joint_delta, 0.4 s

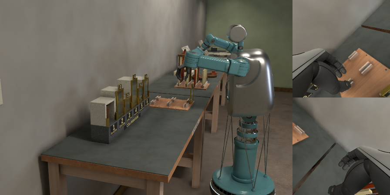R joints 145 81 -107 128 84 -82 48, 444 -336 264, 0 0 -100, 100 -1 0, 56, tips 14 11 124, 21 82 126, 4 82 126. L joints 111 23 -88 118 63 -91 91, 480 28 193, 1 -2 -100, -100 7 -1, 21, tips 15 -29 124, 21 -64 125, 4 -65 125. Torso joints 236. Base. Camera 54 2225 612, 30 -92 -25, -95 -31 1

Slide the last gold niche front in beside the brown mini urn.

R500499500500500500501501t500500500i500500500m500501500 L486377495520499430625501t500500500i500501500m500500500 B500500500
